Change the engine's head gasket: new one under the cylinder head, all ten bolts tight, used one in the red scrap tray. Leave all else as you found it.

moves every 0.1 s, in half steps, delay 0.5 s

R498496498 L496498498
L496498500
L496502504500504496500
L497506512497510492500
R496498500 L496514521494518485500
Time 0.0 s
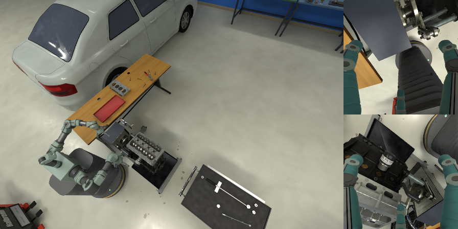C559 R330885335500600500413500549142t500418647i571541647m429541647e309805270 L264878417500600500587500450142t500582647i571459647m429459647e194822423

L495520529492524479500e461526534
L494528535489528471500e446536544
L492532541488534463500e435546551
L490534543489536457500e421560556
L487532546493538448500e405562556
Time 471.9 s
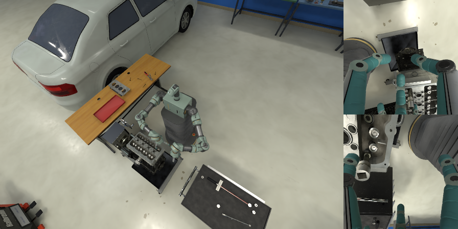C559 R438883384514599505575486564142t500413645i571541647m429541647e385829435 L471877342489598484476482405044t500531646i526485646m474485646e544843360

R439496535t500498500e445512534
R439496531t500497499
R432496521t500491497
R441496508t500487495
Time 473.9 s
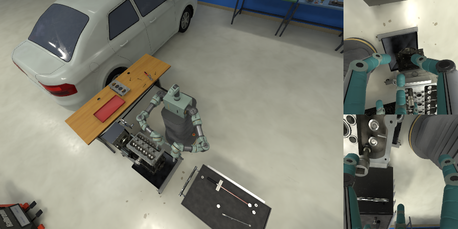C559 R441883382513599505576487563142t500411644i571541647m429541647e388829433 L472877342489598484476481405044t500531646i526485646m474485646e544843360

R432496525t500492497
R433496511t500486495
R473496491t500484494
R522498482t500495498
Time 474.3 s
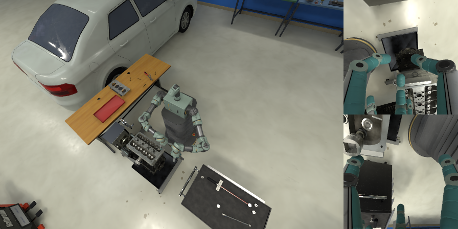C559 R446883382514599505575486565142t500422648i571541647m429541647e389829432 L473877342489598484476481405044t500531646i526485646m474485646e544843360

R558498474t500501501
R564496473
R564498481t500506503
R562500496t500512505
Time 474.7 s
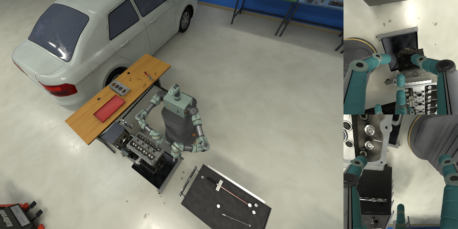C559 R435882386514599505575486564142t500418647i571541647m429541647e382829437 L472877342489598484476481405044t500531646i526485646m474485646e544843360

R526500515t500515506
R477498527t500511504
R443496532t500501500
R437496533t500497499
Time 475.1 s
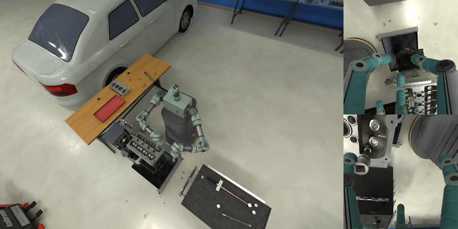C559 R441883381513599505576487563142t500408643i571541647m429541647e388828433 L472877342489598484476482405044t500531646i526485646m474485646e544843360

R430498525t500489497
R433496511t500483495
R471498491t500481493
R524498479t500494497
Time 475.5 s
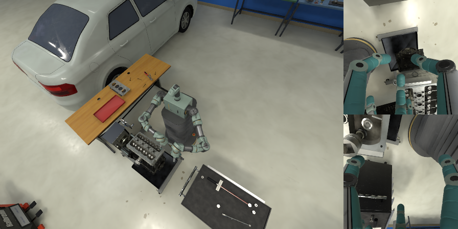C559 R447883382514599505575486564142t500422648i571541647m429541647e391828431 L473877342489598484476481405044t500531646i526485646m474485646e544843360

R558496474t500501500
R564494473t500504502
R560496482t500505502
R556500496t500509504
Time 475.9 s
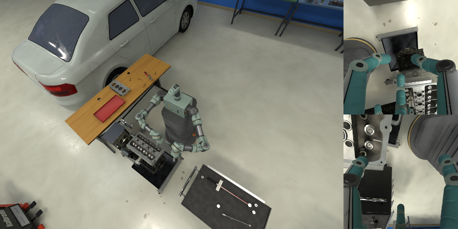C559 R435882386514599505575486564142t500418647i571541647m429541647e382829437 L472877342489598484476481405044t500531646i526485646m474485646e544843360

R517502512t500510504
R472498523t500502501
R443496532t500499500
R439496535t500498499
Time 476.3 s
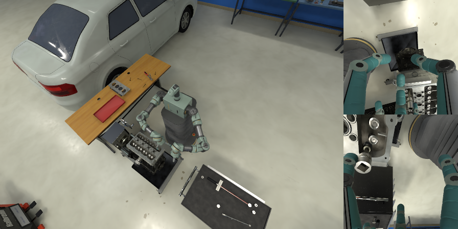C559 R443882381514599505576486564142t500411643i571541647m429541647e391828431 L472877342489598484476482405044t500531646i526485646m474485646e544843360

R432496527
R433496513t500487495
R473496493t500486495
R522498482t500496499
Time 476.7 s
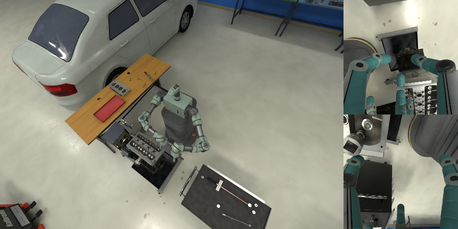C559 R446882382514599505575486565142t500421648i571541647m429541647e389828432 L472877342489598484476481405044t500531646i526485646m474485646e544843360

R558498474t500501501
R564496473t500503501
R564496481
R562498496t500511504
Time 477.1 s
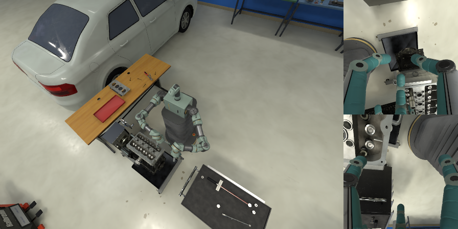C559 R437882386514599505575486565142t500420647i571541647m429541647e383828437 L472876343489598484476481405044t500531646i526485646m474485646e544843360

R524498514t500514506
R477498527
R443496532t500500501
R437498535t500497499
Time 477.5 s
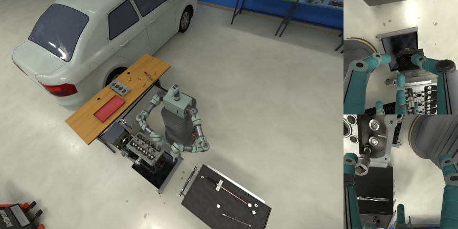C559 R441882382513599505576486563142t500409643i571541647m429541647e388828433 L472877342489598484476482405044t500531646i526485646m474485646e544843360

R430498525t500490497
R433496509t500484494
R473496491t500482493e496510502
R524498479t500494497
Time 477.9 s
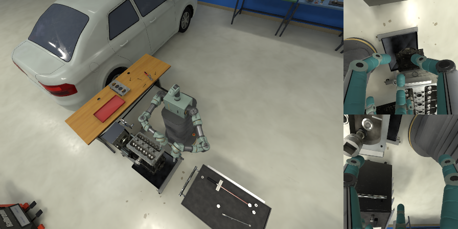C559 R447882382514599505575486564142t500421648i571541647m429541647e391828431 L473877342489598484476481405044t500531646i526485646m474485646e544843360

R558498474t500501501
R562496473t500504502
R561498484
R558500496t500511505
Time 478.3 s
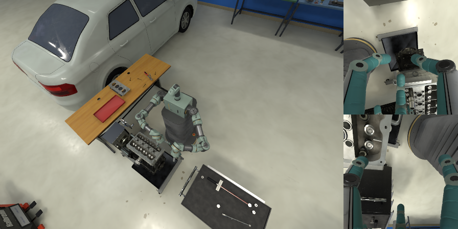C559 R437882387514599505575486564142t500421648i571541647m429541647e383828437 L472876343489598484476481405044t500531646i526485646m474485646e544843360

R519500512t500512505
R474498523t500503501
R443496532t500499499
R439496535
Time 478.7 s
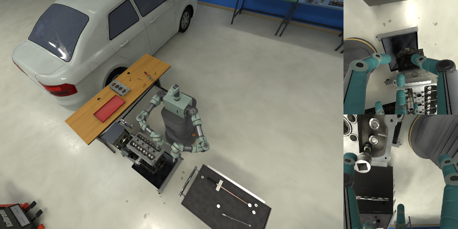C559 R441882381513599505576487564142t500409643i571541647m429541647e389828433 L472877342489598484476482405044t500531646i526485646m474485646e544843360

R434496527t500495498
R431496515t500488496
R452496505t500488496
Rt500497499
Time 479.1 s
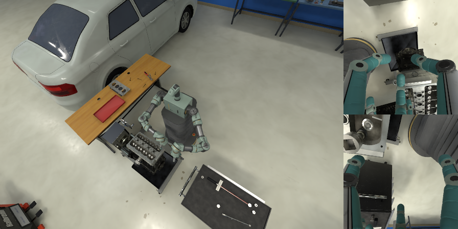C559 R446882382514599505575486564142t500421648i571541647m429541647e389828433 L472877342489598484476481405044t500531646i526485646m474485646e544843360

R498496502t500501501
hold
hold
Rt500501500
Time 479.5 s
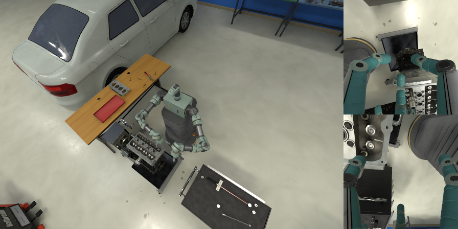C559 R435882386514599505575486564142t500418646i571541647m429541647e382829438 L472877342489598484476481405044t500531646i526485646m474485646e544843360

hold
R510498497
R535500488
R554500478
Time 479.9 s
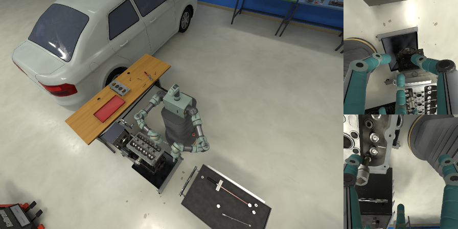C559 R434881386514599505575486564142t500417647i571541647m429541647e381828438 L472877342489598484476482405044t500531646i526485646m474485646e544843360

R561500471
R558498476
R565500485t500505502
R545500503t500510505
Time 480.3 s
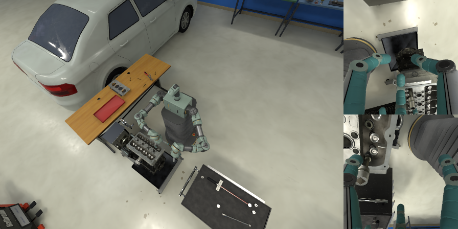C559 R434881386514599505575486564142t500418647i571541647m429541647e382828438 L472877342489598484476481405044t500531646i526485646m474485646e544843360

R502498520t500511505
R457496531t500503501
R439496535t500499500
R435498531t500496498
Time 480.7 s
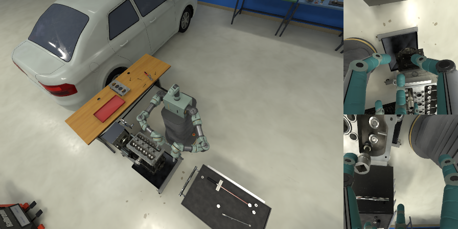C559 R442882381513599505576487563142t500410643i571541647m429541647e390828432 L472877342489598484476481405044t500531646i526485646m474485646e544843360

R428496520t500489496
R450496501t500484494
R501496486t500488495
R544498477t500498499
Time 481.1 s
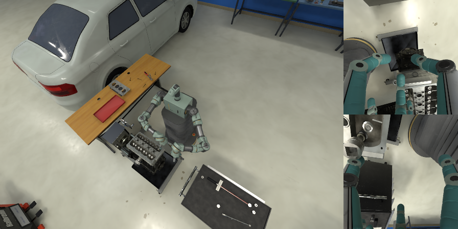C559 R445882383514599505575486565142t500425649i571541647m429541647e388828433 L473877342489598484476481405044t500531646i526485646m474485646e544843360

R561496471t500503501
R560496476
R565498487t500509504
R547500505t500513506
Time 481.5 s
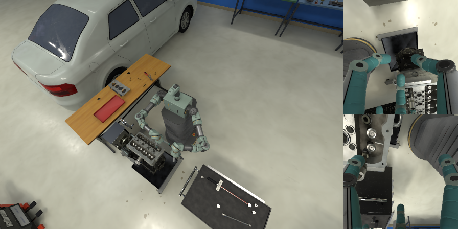C559 R435882386514599505575486564142t500416646i571541647m429541647e383828437 L471877342489598484476481405044t500531646i526485646m474485646e544843360

R502500522t500514506
R457496531t500504502
R437496535t500499500
R435496531t500495498
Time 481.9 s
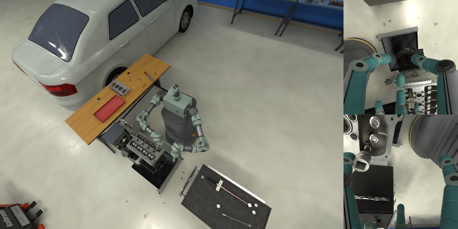C559 R442882381513599505576487563142t500408642i571541647m429541647e389827432 L472877342489598484476482405044t500531646i526485646m474485646e544843360

R431496517t500489496
R454496501t500486495
R503496488t500494498
R544498479t500501500
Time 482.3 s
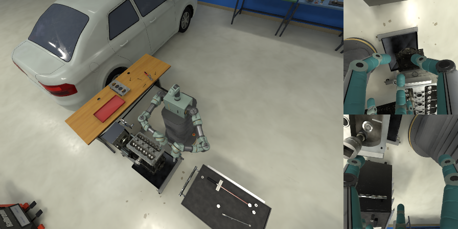C559 R445882383514599505575486565142t500425649i571541647m429541647e388828433 L473877342489598484476481405044t500531646i526485646m474485646e544843360

R562496473
R560498476
R563500487
R542502502t500509504
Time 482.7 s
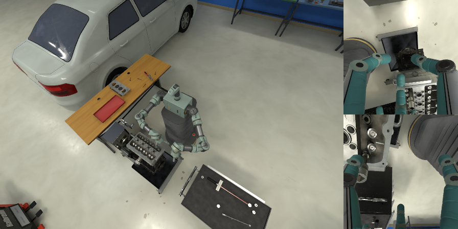C559 R435881386514599505575486564142t500416646i571541647m429541647e383828437 L471877342489598484476481405044t500531646i526485646m474485646e544843360

R496500519t500508504
R457496529t500502501
R439496536t500499500
R437496533
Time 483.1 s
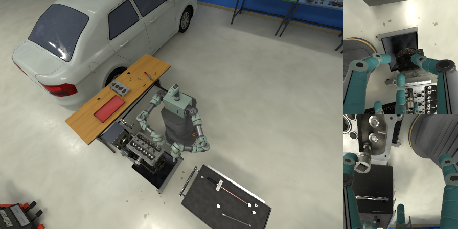C559 R443881381513599505576487564142t500410643i571541647m429541647e390827432 L472877342489598484476481405044t500531646i526485646m474485646e544843360

R430496521t500491497
R450496501t500486495
R501496486
R544498477t500499499
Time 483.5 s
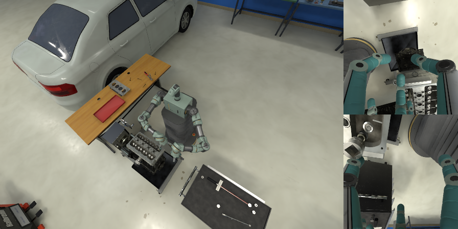C559 R446882382514599505575486565142t500421648i571541647m429541647e390827432 L472877342489598484476481405044t500531646i526485646m474485646e544843360

R561496471t500502501
R562496475t500503501
R565498487t500508504
R545500505t500512505
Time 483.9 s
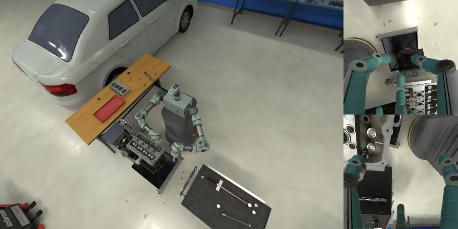C559 R435881386514599505575486564142t500418647i571541647m429541647e382827437 L472877342489598484476481405044t500531646i526485646m474485646e544843360

R498500522t500513505e487514507
R457496531t500504501
R439496535t500499500
R433498529t500493498
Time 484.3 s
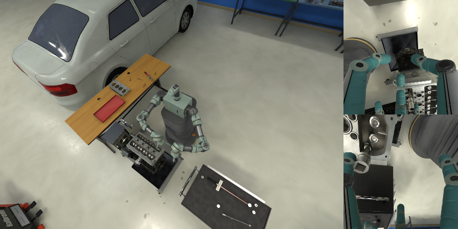C559 R444881380514599505576486564142t500408643i571541647m429541647e392827431 L472877342489598484476482405044t500531646i526485646m474485646e544843360

R427496518t500486495
R450496499t500482494
R500496484t500485494
R544498477t500498499
